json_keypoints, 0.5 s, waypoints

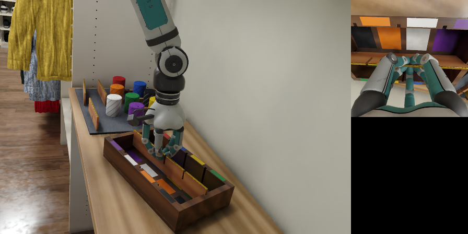R 585 -102 71, 4 -4 -100, 50 87 -1, 6, tips 0 -12 145, 11 -3 145, 5 11 145, -5 7 143, -11 -1 145. Base. Camera 358 -755 503, 32 85 -42, 95 -28 16
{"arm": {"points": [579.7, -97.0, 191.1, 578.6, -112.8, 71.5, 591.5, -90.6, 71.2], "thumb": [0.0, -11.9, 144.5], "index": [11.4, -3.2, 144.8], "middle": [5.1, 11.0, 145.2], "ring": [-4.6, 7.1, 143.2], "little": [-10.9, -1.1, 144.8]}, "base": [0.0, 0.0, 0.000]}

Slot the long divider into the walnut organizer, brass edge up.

{"arm": {"points": [579.8, -96.5, 179.3, 580.3, -109.9, 59.7, 590.3, -92.6, 59.4], "thumb": [-2.0, 1.7, 135.6], "index": [-2.6, 10.7, 132.8], "middle": [-2.9, -7.8, 132.3], "ring": [5.0, -6.9, 131.4], "little": [9.2, 2.5, 130.9]}, "base": [-0.2, -0.2, 0.000]}
